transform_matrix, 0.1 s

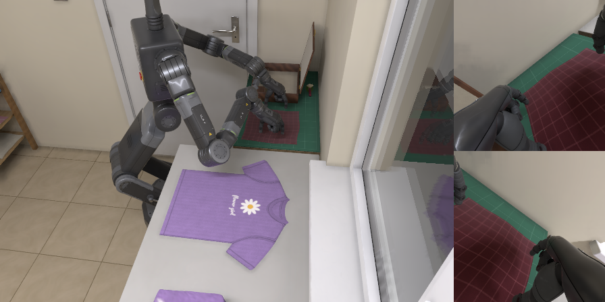R 400 -252 47, 3 2 -100, 88 -48 1, 54, tips 15 0 125, 15 94 125, 6 43 74, -10 40 66, -22 39 60. L 495 -79 47, -1 -4 -100, -88 48 -1, 54, tips 15 0 125, 15 -94 125, 6 -43 74, -10 -40 66, -21 -39 60. Base. Camera -132 -1427 1102, 19 71 -67, 95 -30 -5
right matrix: 0.481 0.876 0.025 0.400 0.876 -0.482 0.024 -0.252 0.033 0.011 -0.999 0.047; gripper: 0.054; thumb: 0.015 0.000 0.125; index: 0.015 0.094 0.125; middle: 0.006 0.043 0.074; ring: -0.010 0.040 0.066; little: -0.022 0.039 0.060
left matrix: -0.481 -0.877 -0.010 0.495 -0.876 0.481 -0.035 -0.079 0.035 -0.009 -0.999 0.047; gripper: 0.054; thumb: 0.015 0.000 0.125; index: 0.015 -0.094 0.125; middle: 0.006 -0.043 0.074; ring: -0.010 -0.040 0.066; little: -0.021 -0.039 0.060
base: 0.000 0.000 0.000

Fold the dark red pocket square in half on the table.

right matrix: 0.483 0.876 0.018 0.399 0.875 -0.483 0.035 -0.252 0.039 -0.001 -0.999 0.040; index: 0.015 0.094 0.126; ring: -0.010 0.040 0.067; little: -0.021 0.039 0.060
left matrix: -0.479 -0.877 -0.020 0.494 -0.877 0.480 -0.032 -0.079 0.037 0.002 -0.999 0.041; index: 0.015 -0.094 0.126; ring: -0.010 -0.040 0.067
